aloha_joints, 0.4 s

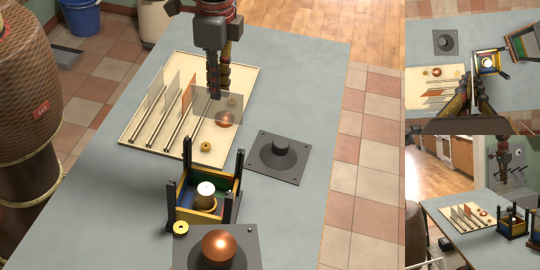R joints -3 22 22 77 1 54 -5, 698 38 312, 6 1 -100, 14 -99 0, 2. Torso joints 325. Base. Camera 977 -569 881, -31 62 -72, 88 47 2
[-0.052, 0.389, 0.381, 1.352, 0.010, 0.950, -0.090, 0.01, 0.325, 0.000, 0.000, 0.000]

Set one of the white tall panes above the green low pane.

[-0.043, 0.393, 0.402, 1.391, 0.027, 0.853, -0.205, 0.00, 0.325, 0.000, 0.000, 0.000]
